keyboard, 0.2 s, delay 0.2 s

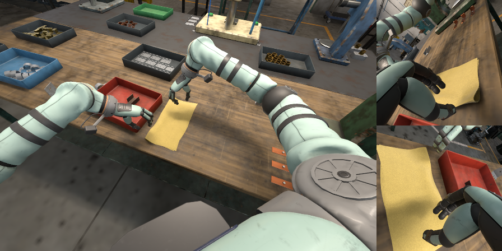R -3 428 442, 18 98 3, -95 18 -25, 30, tips 12 18 104, 18 61 105, 3 61 105. L -136 429 309, 25 97 4, -93 25 -27, 30, tips 13 -18 105, 18 -60 105, 3 -61 105. Camera 494, 4 81 59, 100 -6 0

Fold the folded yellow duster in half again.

R> d5 f1 s11 q7 j2 z3 thumb 0 -1 0 index 0 1 0 middle 0 1 0 L> d3 f1 w6 k2 q8 j1 z2 thumb 0 1 0 index 0 -1 0 middle 0 -1 0
